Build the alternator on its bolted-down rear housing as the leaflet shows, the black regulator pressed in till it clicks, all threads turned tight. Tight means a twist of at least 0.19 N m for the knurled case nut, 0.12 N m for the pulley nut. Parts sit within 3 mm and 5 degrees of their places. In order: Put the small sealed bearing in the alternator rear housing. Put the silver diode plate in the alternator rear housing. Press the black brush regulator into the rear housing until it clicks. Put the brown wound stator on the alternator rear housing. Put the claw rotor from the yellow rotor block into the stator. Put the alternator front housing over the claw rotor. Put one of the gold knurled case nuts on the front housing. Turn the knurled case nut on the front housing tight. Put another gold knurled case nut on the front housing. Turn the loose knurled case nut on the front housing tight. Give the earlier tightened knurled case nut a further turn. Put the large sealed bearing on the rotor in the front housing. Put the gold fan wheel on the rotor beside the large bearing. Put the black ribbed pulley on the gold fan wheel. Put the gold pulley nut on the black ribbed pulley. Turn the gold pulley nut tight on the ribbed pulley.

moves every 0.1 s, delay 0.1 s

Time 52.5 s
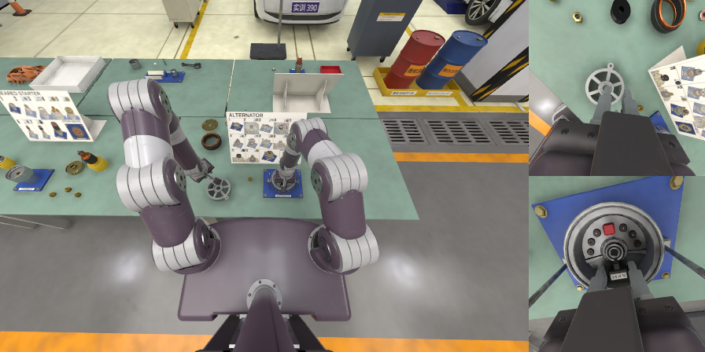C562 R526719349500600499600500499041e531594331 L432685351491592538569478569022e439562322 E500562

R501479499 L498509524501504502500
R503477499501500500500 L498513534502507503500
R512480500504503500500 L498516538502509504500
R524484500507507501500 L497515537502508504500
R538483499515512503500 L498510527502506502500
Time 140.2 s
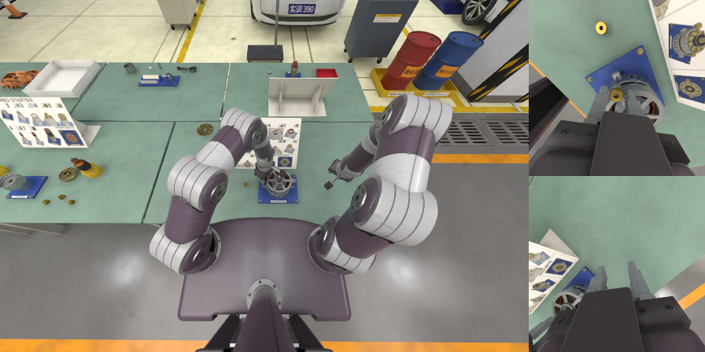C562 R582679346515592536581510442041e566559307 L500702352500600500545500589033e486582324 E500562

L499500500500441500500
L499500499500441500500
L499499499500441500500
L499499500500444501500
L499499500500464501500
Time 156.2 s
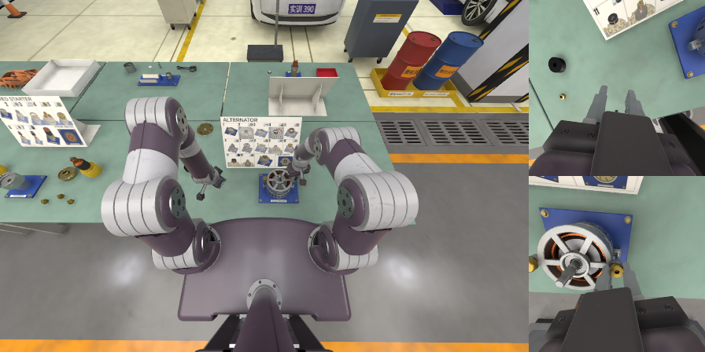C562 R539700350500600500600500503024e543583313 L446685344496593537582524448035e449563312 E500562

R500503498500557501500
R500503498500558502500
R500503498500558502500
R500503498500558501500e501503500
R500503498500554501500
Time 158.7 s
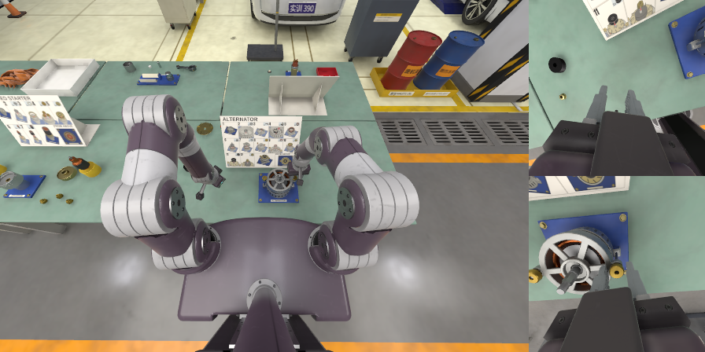C562 R539700350500600500595500531034e543583313 L445685343496593537582524449035e449562312 E500562

R501499499500443499500
R500498499501443500500
R500498500500446500500
R500499500500466499500
R500500499500489499467
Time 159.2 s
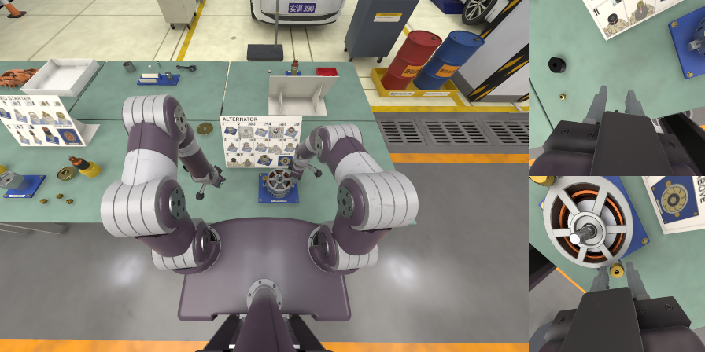C562 R539699350500600500531500595034e543582314 L445685343496593537582524448035e449562312 E500562

hold
hold
hold
R500499499500504500500
R500499499500524501500
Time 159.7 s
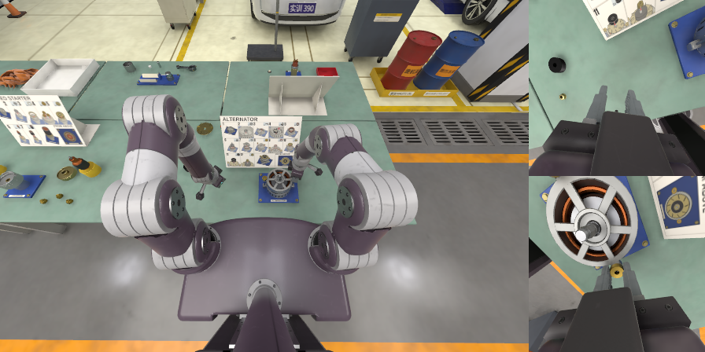C562 R539699350500600500532500595024e542582313 L445685343496593537582524448035e449562312 E500562

R500499498501546501500
R500499498500556501500
R500499498500557501500
R500499498500558501500
R500499499500557501500
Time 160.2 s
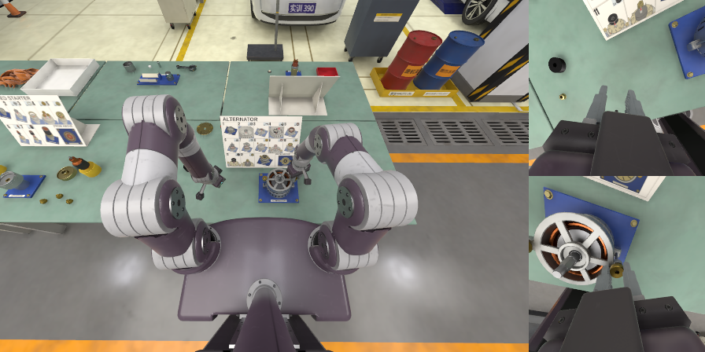C562 R539699349500600500597500525024e542582314 L446685343496593537582524448035e449562311 E500562

R500499499500558501500
R500499499500558502500
R500499499500557502500
R500500499500557501500
R500500499500558501500
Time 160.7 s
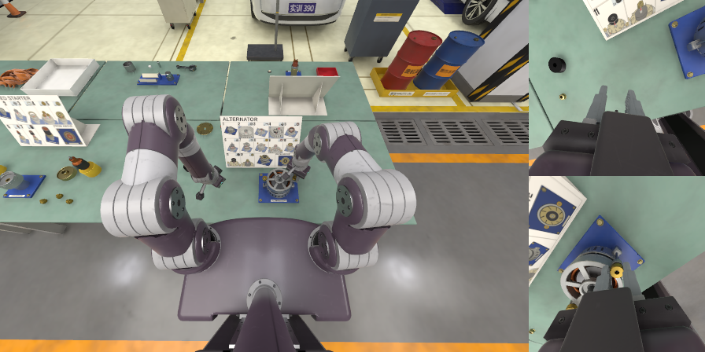C562 R539699350501600500567499425024e542582314 L446685343496593537582524448035e449562312 E500562

R500500499501553501500
R501500498501534501500
R501499498501511501510
hold
R501499498500500500500
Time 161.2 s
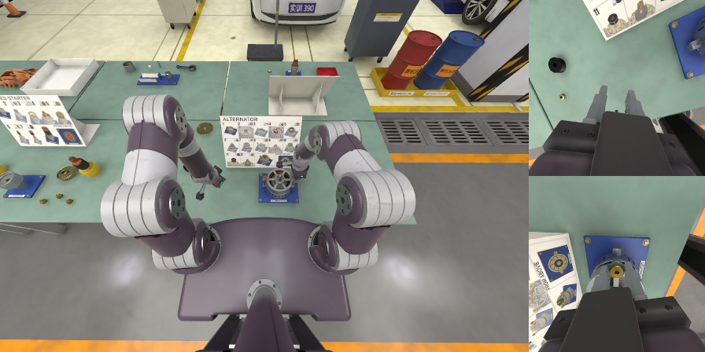C562 R539699349500600500521500402034e542581314 L446685343496593537582524448035e449562311 E500562

hold
hold
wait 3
R499500499
hold
hold
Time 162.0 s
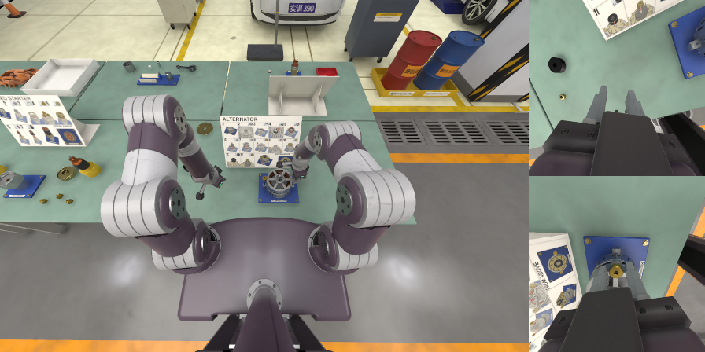C562 R538700350500600500521500402034e542582315 L445685343496593537582524448035e449562312 E500562

hold
R501499498500476500500
R501499498501451500500
R501499499501443499500
R501499499500443499500
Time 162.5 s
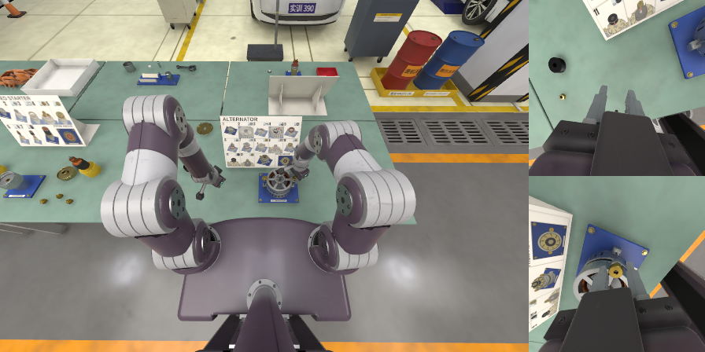C562 R538700349500600500563500422034e542581315 L445685343496593537582524448035e449562312 E500562

R500499499500442499500
R500499500500442499500
R501499500500443499500
R501500499500443499500
R501500499500443500500
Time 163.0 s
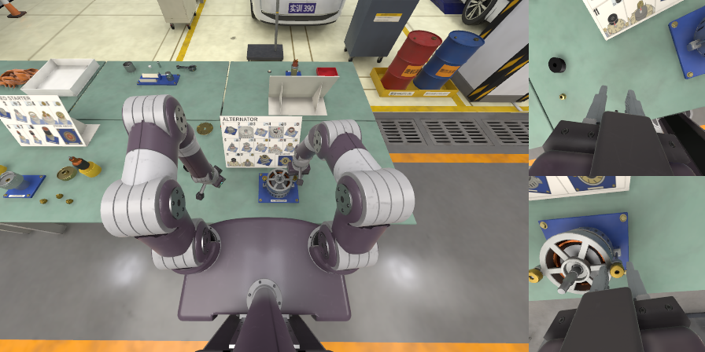C562 R539700349500600500595500531034e542581316 L445685343496593537582524448035e449562312 E500562

R500499499500443500500
R500499500501442499500
R500499500501446499500
R500499500500467499500
R500499499500489500466
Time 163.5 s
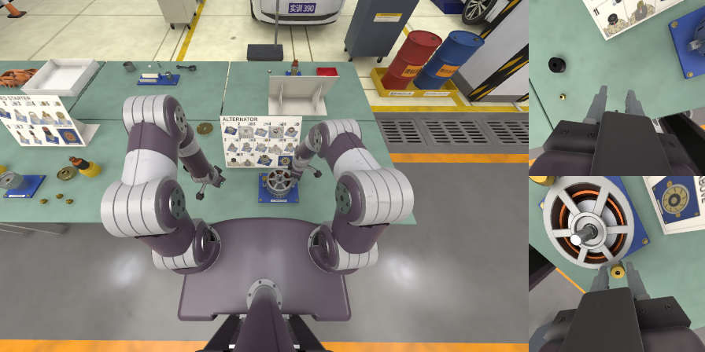C562 R539700350500600500531500595034e542581316 L445685343496593537582524448035e449562312 E500562

R500499499
R501499498500500500500
hold
R501499498500504500500
R501499498500525500500
R501499498500547500500
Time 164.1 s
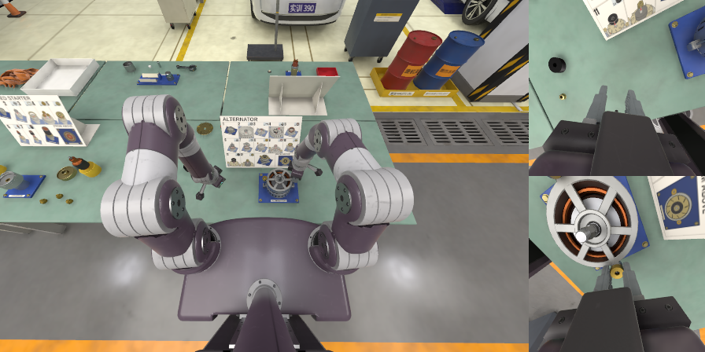C562 R539700350500600500536500593024e542581316 L446685343496593537582524448035e449562311 E500562

R500499498500556501500
R500499497500558501500
R500499497500558501500
R500499497499558501500
R500499497499558502500
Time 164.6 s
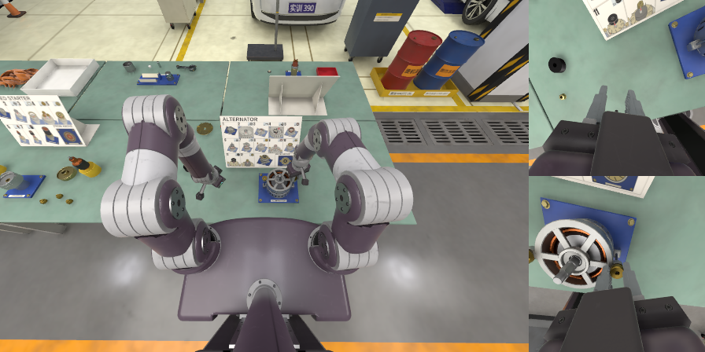C562 R539700349501600501599499515024e542581316 L445685343496593537582524448035e449562311 E500562

R500499497500558502500
R499499497500557501500
R499499497500557501500
R499499497500558502500
R499500497500554502500
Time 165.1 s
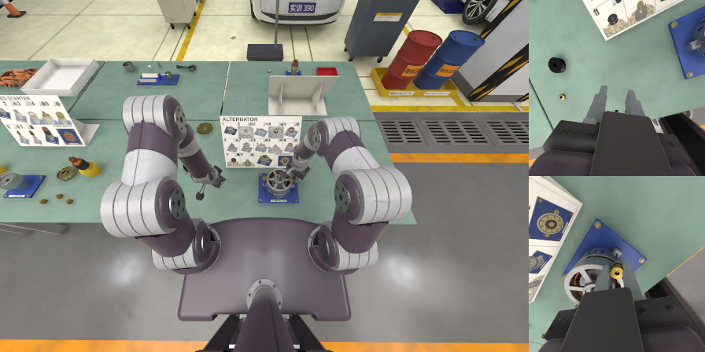C562 R538700349501600500559500419024e541580317 L445685343496593537582524448035e449562311 E500562

R499499497500533501500
R499499497500512501510
hold
R499499499
hold
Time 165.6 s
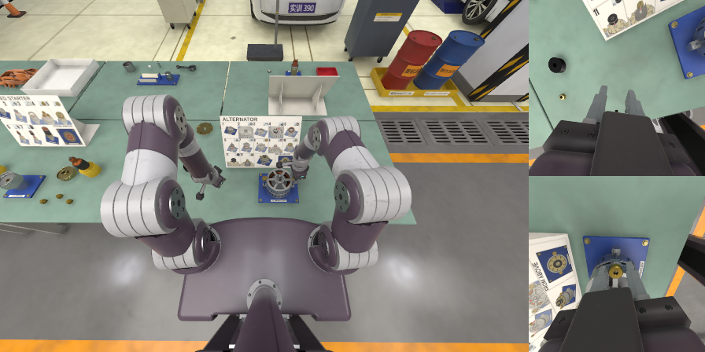C562 R538700349500600500521500402034e542580317 L445685343496593537582524449035e449562312 E500562

hold
hold
hold
hold
R500499498500476500500
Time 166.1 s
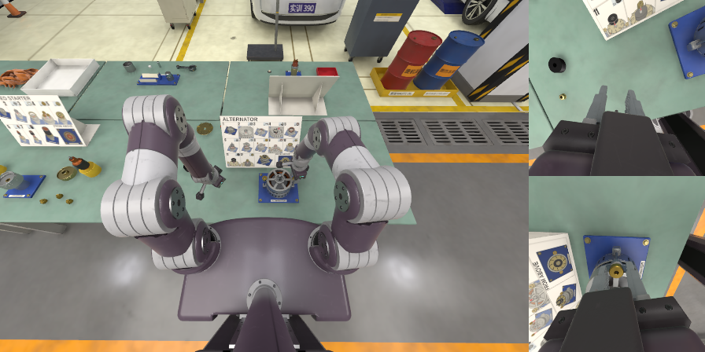C562 R538700349500600500521500402034e542580317 L445685343496593537582524448035e449562312 E500562

R501499498500451499500
R501499499501443499500
R501499500501442499500
R501499500500442499500
R501500499500442499500
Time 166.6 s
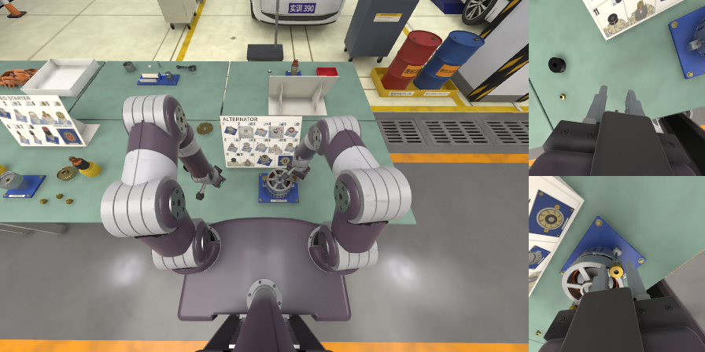C562 R539700349500600501590500457034e542580317 L445685343496593537582524448035e449562312 E500562

R500500499500443499500
R500499499500443499500
R501499499500443499500
R501499499500442499500e501502498
R500499499500442499500
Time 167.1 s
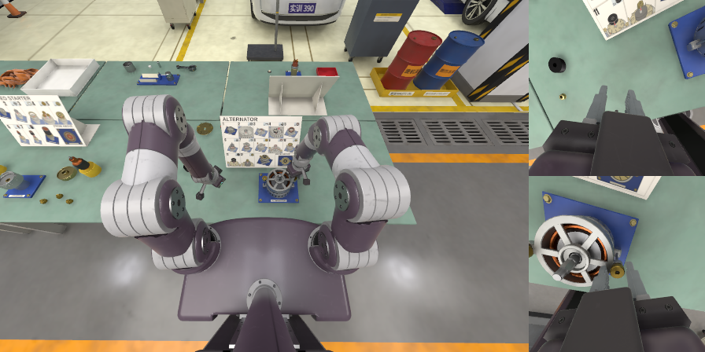C562 R539700350500600500580500560034e542580317 L445684343496593537582524448035e449562311 E500562

R500499499500447499500
R500499500500467500500
R500500499500489500467
hold
hold
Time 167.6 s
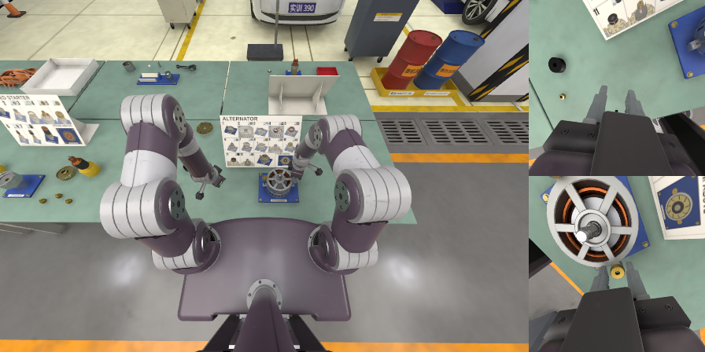C562 R539699350500600500529500596024e542579317 L445684343496593537582524448035e449561311 E500562

hold
R500499498500504500500
R500499498500524500500
R500499498500546501500
R500499498500556501500
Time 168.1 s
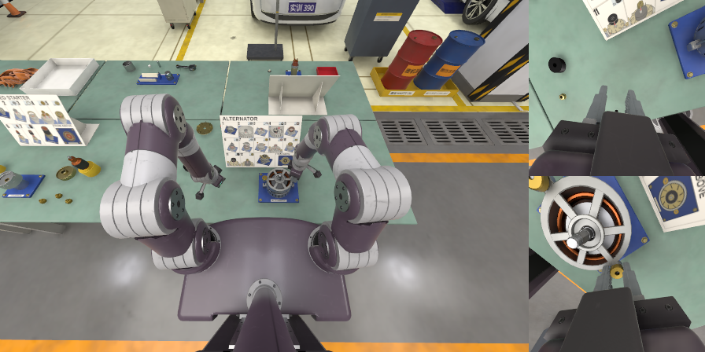C562 R539699350500600500561500579024e542579317 L445684343496593537582524448035e449561311 E500562

R500499497499558501500
R500499497499558501500
R500499497500558501500
R500499497500558501500
R499499497500558502500
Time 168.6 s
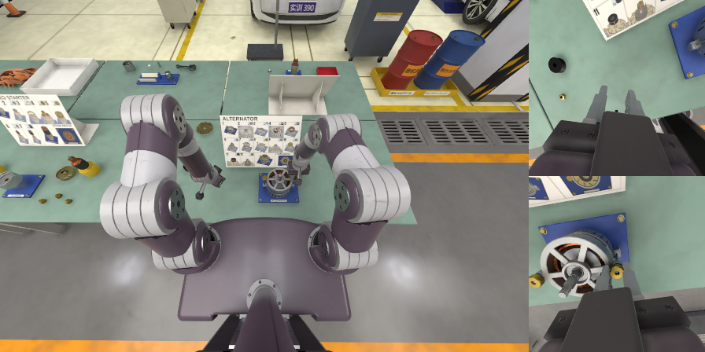C562 R539699349501600501598499483024e542579317 L445684343496593537582524448035e449561311 E500562

R499499497500558502500
R499499497499558502500
R499499497500558502500
R499499498500554502500
R499499498500534501500
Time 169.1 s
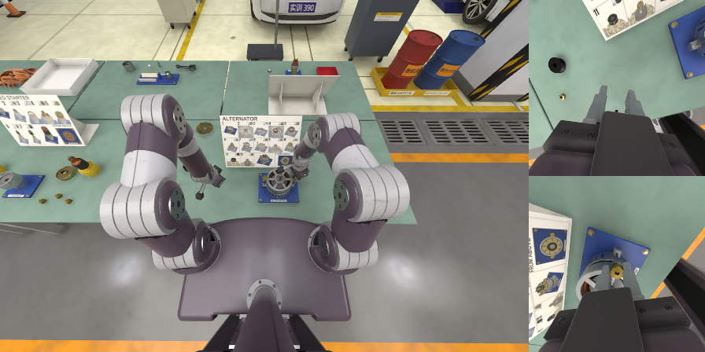C562 R538699349500600500532500405024e541579318 L445684343496593537582524448035e449561311 E500562

R499499497500512501510
hold
R499499497500500500500
hold
hold
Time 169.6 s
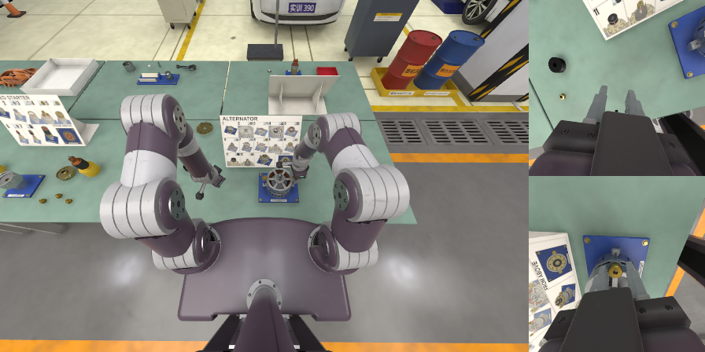C562 R538699349500600500522500402034e542579319 L446684343496593537582524449035e449561311 E500562

hold
hold
R501499499500476500500
R501499499500452500500
R500500499500443499500
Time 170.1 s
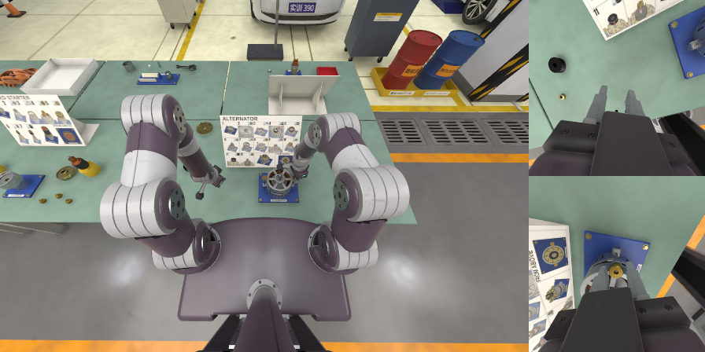C562 R538699349500600500554500416034e542579319 L445684343496593537582524448035e449561311 E500562

R500500499501442499500
R501499499500443500500
R501499499500443499500
R501499499500442499500
R501499499500442499500
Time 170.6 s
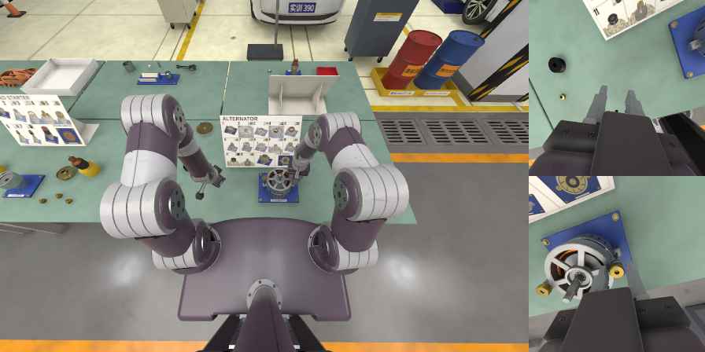C562 R539699349500600500600500509034e542579319 L445684343496593537582524448035e449561311 E500562

R501499500500442499500
R500499500500442499500
R500499499500442500500
R500500499500447500500
R501500499501467500500
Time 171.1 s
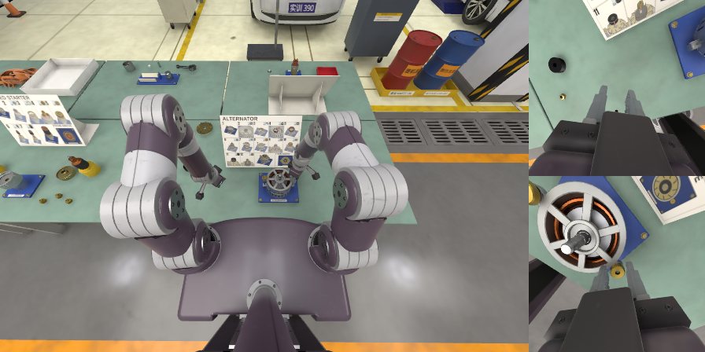C562 R539699350500600500539501592034e542578319 L445684343496593537582524448035e449561311 E500562

R500499499501489500467
R500499499
hold
hold
R500499498500504500500
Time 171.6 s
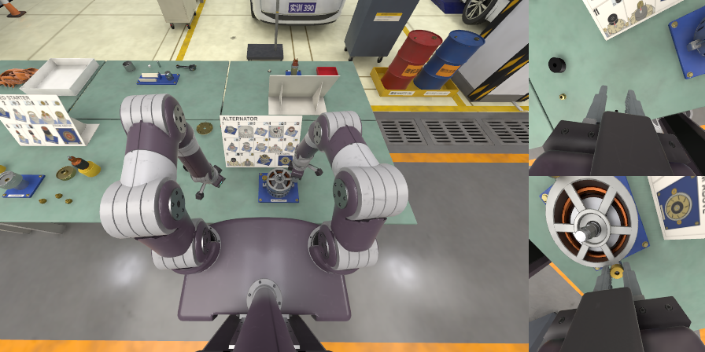C562 R539699350499600501530500595024e542578319 L445684343496593537582524448035e449561311 E500562

R500499498499524500500
R500499498499546500500
R500499498500556501500
R500499498500558501500
R500499498499558501500
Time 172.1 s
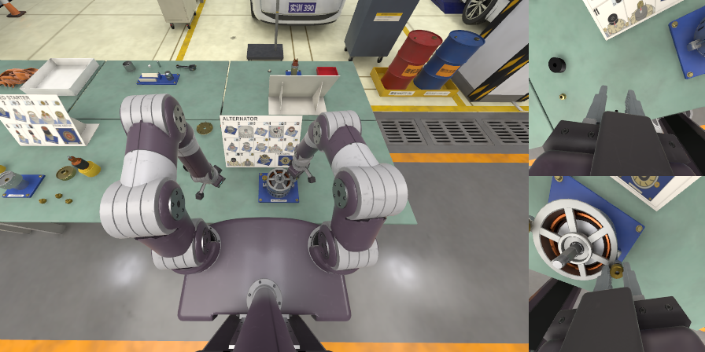C562 R539699350500600501589499545024e542578319 L446684343496593537582524448035e449561311 E500562

R500499498499557501500
R499499498500557502500
R499499498500558502500
R499499498500558502500
R499499498500558501500
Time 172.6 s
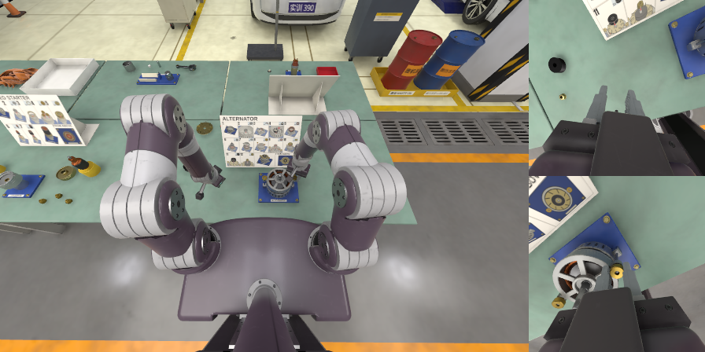C562 R538699349500600500582500442024e541578320 L445684343496593537582524448035e449561311 E500562

R499499498500558501500
R499499498500554502500
R499499498501533501500
R499499498501511501510
R499499498500502501509
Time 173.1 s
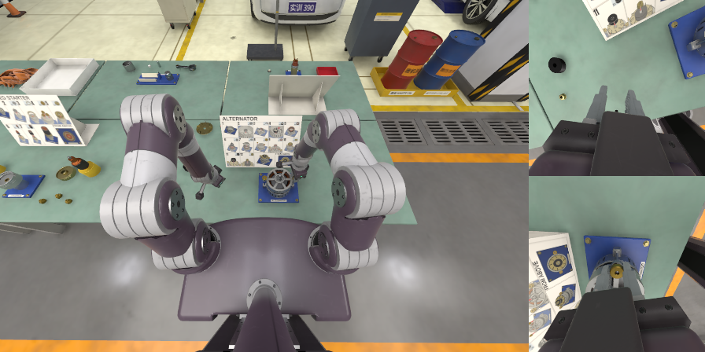C562 R538699349500600500521500402026e541578320 L445684343496593537582524448035e449561311 E500562

hold
hold
hold
hold
hold
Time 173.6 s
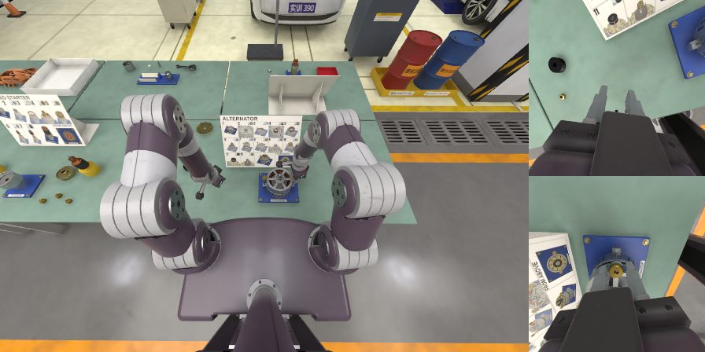C562 R538699349500600500521500402033e541578320 L445684343496593537582524448035e449561311 E500562

hold
R501499498501475499500
R501499498501451499500
R500499499500444499500
R501500499500443499500
R501500499500442500500
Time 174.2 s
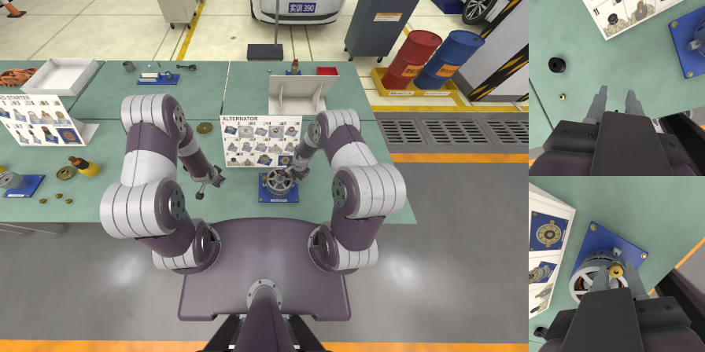C562 R538699349500600500578500438033e541578320 L445684343496593537582524448035e449561311 E500562

R501499499500442500500
R501499499500443499500
R501499499500443499500
R500499500500443499500
R500499500500442499500
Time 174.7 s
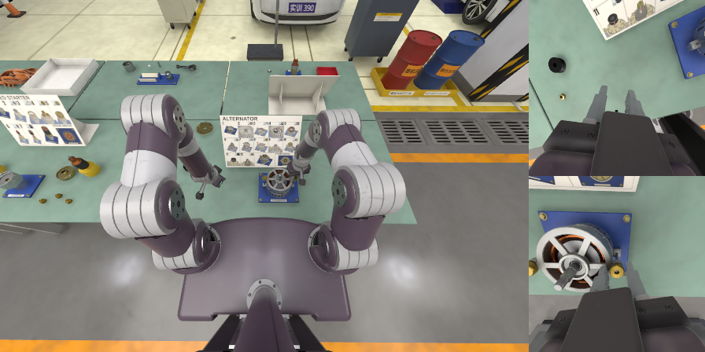C562 R539699349500600500591500541033e542578321 L445684343496593537582524448035e449561311 E500562

R500500499500442499500
R500500499501447499500
R500499499501467500500
R501499499500488500467
hold
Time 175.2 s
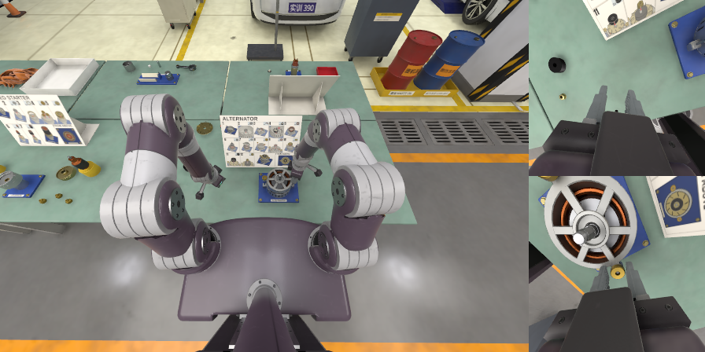C562 R539699350500600500530500596033e542578321 L445684343496593537582524448035e449561311 E500562

hold
hold
R500499498500504500500
R500499498500525500500
R500499498500546501500
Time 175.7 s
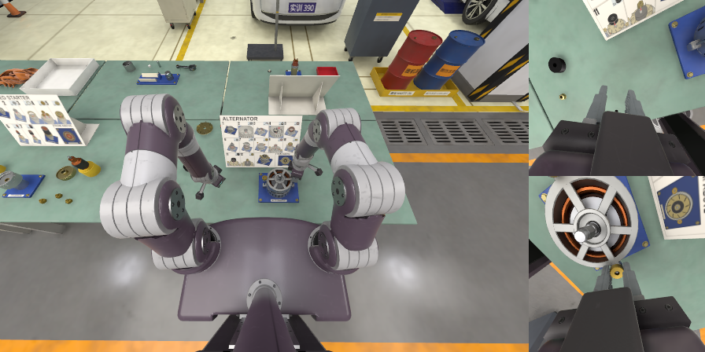C562 R539699350500600500536500593024e542578321 L445684343496593537582524448035e449561311 E500562

R500499498500555501500
R500499498500558501500
R500499498500558501500
R499499498500558501500e500502497 Le500500501
R499499498500558502500
